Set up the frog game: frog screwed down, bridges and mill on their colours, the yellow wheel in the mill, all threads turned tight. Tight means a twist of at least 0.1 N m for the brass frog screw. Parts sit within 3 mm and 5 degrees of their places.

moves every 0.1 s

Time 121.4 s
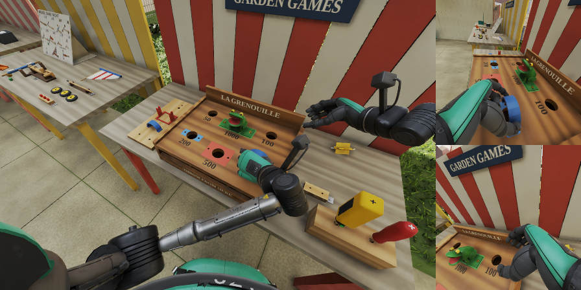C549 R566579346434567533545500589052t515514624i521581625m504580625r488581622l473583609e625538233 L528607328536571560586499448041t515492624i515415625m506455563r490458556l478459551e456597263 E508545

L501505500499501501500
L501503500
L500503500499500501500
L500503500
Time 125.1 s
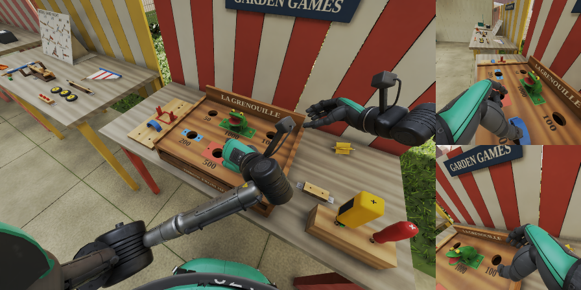C549 R566579346434567533545500589052t515514624i521581625m504580625r488581622l473583609e625538232 L517596329536573558585500448057t515502624i515404625m506457574r490460566l479460560e449597265 E508545

hold
hold
hold
L490499506
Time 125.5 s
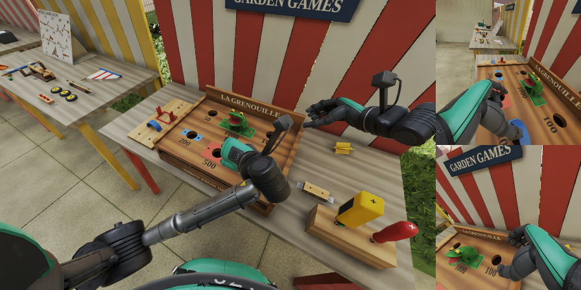C549 R566579346434567533545500589052t515514624i521581625m504580625r488581622l473583609e625538232 L516596330536573558585500448057t515502624i515404625m506457574r490460566l479460560e449597265 E508545

L477499512
L465498518
L457497523e465498501
L453497525e461495502
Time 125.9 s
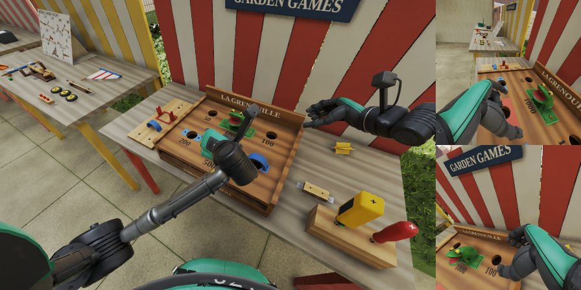C549 R566579346434567533545500589052t515514624i521581625m504580625r488581622l473583609e625538232 L500595338536573558585500448057t515502624i515404625m506457574r490460566l479460560e438597265 E508545

L452497526501500499500e462494499
L452497526e463493497
L452497525e465492497
L452496525e467490496
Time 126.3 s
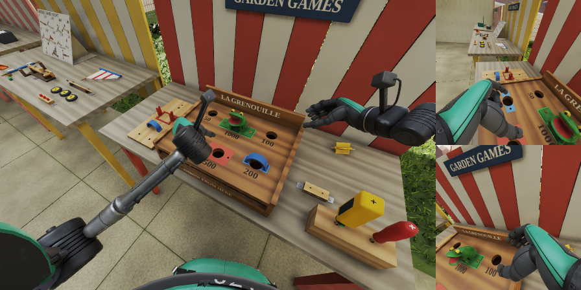C549 R566579346434567533545500589052t515514624i521581625m504580625r488581622l473583609e625538232 L480593350537572559585499447057t515502624i515404625m506457574r490460566l479460560e422594265 E508545

L452497526e469489496
L452496526e470487496
L452497526501500500500e472487495
L452497525e474487495
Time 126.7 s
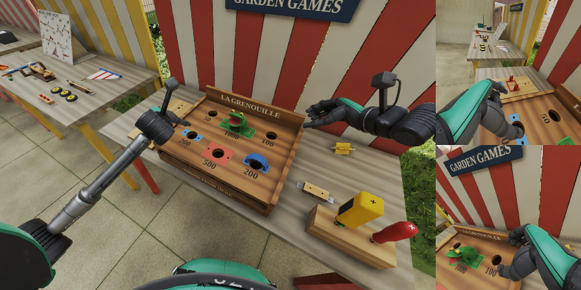C549 R566579346434567533545500589052t515514624i521581625m504580625r488581622l473583609e625538232 L459592361537572559585500447057t515502624i515404625m506457574r490460566l479460560e409589263 E508545

L451497525e476486496
L451497526e478486497
L452500526e481486498
L454508524e484489497
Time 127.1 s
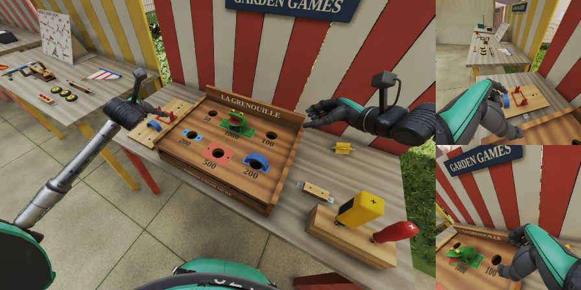C549 R566579346434567533545500589052t515514624i521581625m504580625r488581622l473583609e625538232 L438592373537572559585500447057t515502624i515404625m506457574r490460566l479460560e399583262 E508545

L456516523501500500500e488492496
L461527521e493496495
L466535519e499499496
L471541516e503503498
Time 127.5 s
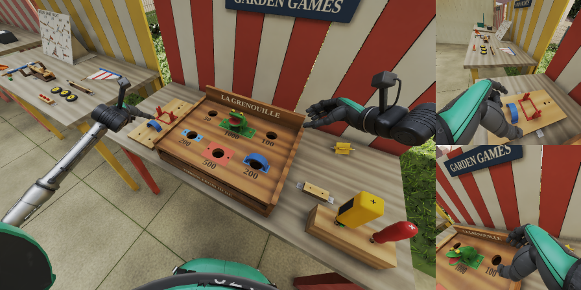C549 R566579346434567533545500589052t515514624i521581625m504580625r488581622l473583609e625538232 L422604382537571560585500447057t515502624i515404625m506457574r490460566l479460560e396580260 E508545

L476542513501499499500e505505500
L483535509
L489523506
L495512503
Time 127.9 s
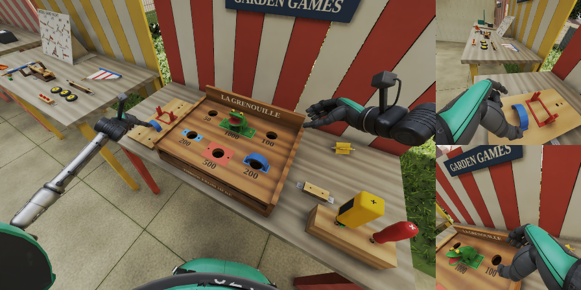C549 R566579346434567533545500589052t515514624i521581625m504580625r488581622l473583609e625538232 L414617385538570560585500447057t515502624i515404625m506457574r490460566l479460560e398582260 E508545

hold
hold
hold
hold
L503510506
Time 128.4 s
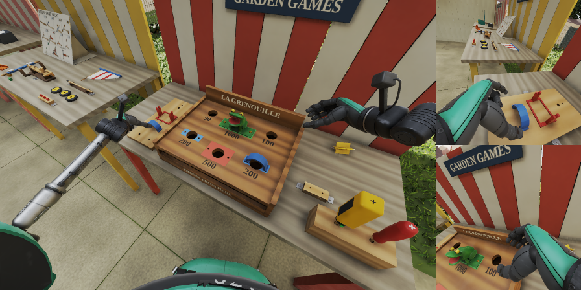C549 R566579346434567533545500589052t515514624i521581625m504580625r488581622l473583609e625538232 L414617385538570560585500447057t515502624i515404625m506457574r490460566l479460560e398582261 E508545

L507521512
L510526516
L510526517
L509523515
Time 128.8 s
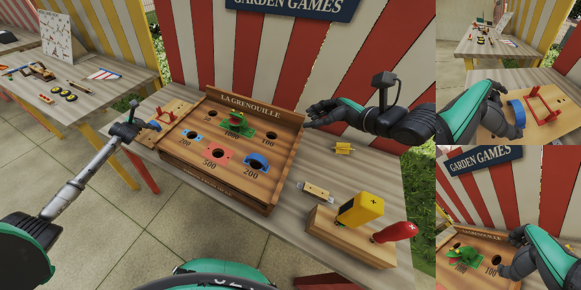C549 R566579346434567533545500589052t515514624i521581625m504580625r488581622l473583609e625538232 L418628391538570560585500447057t515502624i515404625m506457574r490460566l479460560e406585266 E508545

L508517512
L505509507
hold
hold
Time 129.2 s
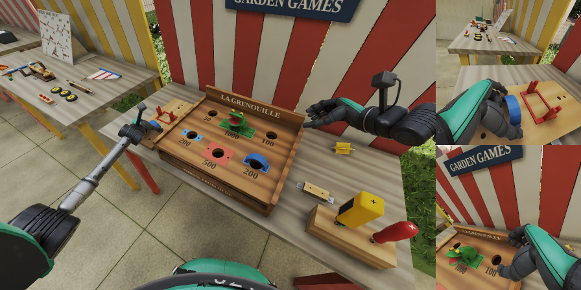C549 R566579346434567533545500589052t515514624i521581625m504580625r488581622l473583609e625538232 L420633395538570560585500447057t515502624i515404625m506457574r490460566l479460560e411586270 E508545

Lt500497500i500503500
Lt500492500i500509500
Lt500488500i500513500
Lt500488500i500512500
L500500500t500489500i500512500
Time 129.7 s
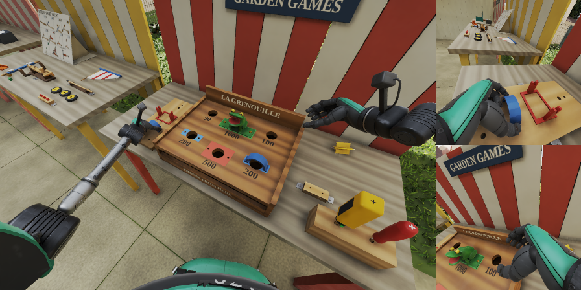C549 R566579346434567533545500589052t515514624i521581625m504580625r488581622l473583609e625538232 L420633395537570560585500448043t515493624i515415625m506457574r490460566l479460560e411586270 E508545

Lt500498500i500503500
Lt500494500i500507500m500500498r500500499l500500499
Lt500488500i501512500m500500497r500500497l500500497
Lt500487499i501513499m500500497
Lt500486499i501513499m500500497r500500497
Lm500500497r500500497l501499498
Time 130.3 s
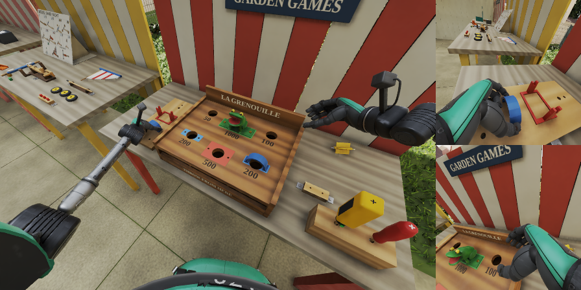C549 R566579346434567533545500589052t515514624i521581625m504580625r488581622l473583609e625538232 L420633395537570560585500448041t515493624i515416625m506456570r490460562l479460556e411586270 E508545

Lm500500497l501499498
Lm500500497r500500497l501499498
Lm500500497r500500497l500500498
hold
L500498500m500500497r500499497l500500498
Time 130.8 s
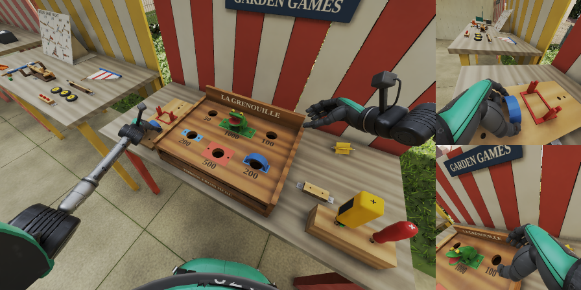C549 R566579346434567533545500589052t515514624i521581625m504580625r488581622l473583609e625538232 L420633395537570560585500448041t515492624i515416625m506456566r490460559l479460553e411586270 E508545

L500491500
L500482500
L501474498i501513499m500499498r499499499l500499499e489494499
L503470497e487493498
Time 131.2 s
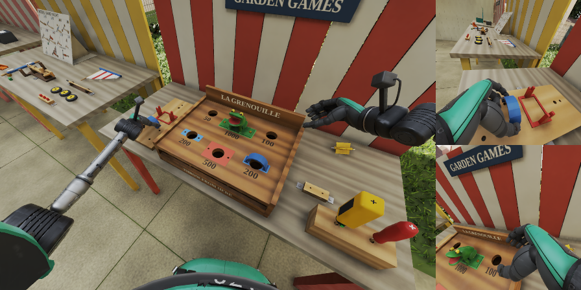C549 R566579346434567533545500589052t515514624i521581625m504580625r488581622l473583609e625538232 L420624394537570561585500448042t514492624i515416625m506456563r490459557l478459552e408585269 E508545

L506462495
L509456494t502486500r500498499l500500499
L514454490
L520458486
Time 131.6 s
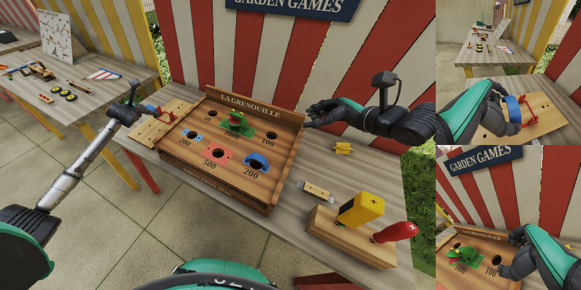C549 R566579346434567533545500589052t515514624i521581625m504580625r488581622l473583609e625538232 L425606391537570561585500448042t515492625i515416625m506455563r490457556l478459551e404583268 E508545

L529469481e498500497
L537480477e503504496
L541490475e508509494
L543497474e512512494
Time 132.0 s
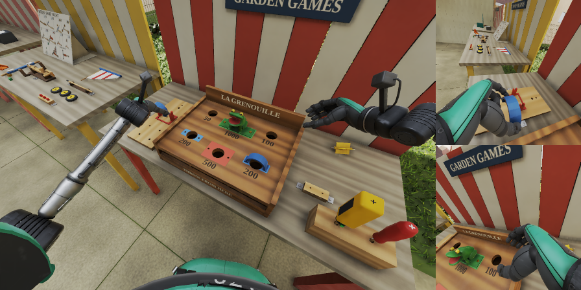C549 R566579346434567533545500589052t515514624i521581625m504580625r488581622l473583609e625538232 L441599381537570561585500448042t515492625i515416625m506455563r490457556l478459551e405585267 E508545

L544500473e514512495
L543500474e516511495
L540502476e516511496
L536505478e516510496
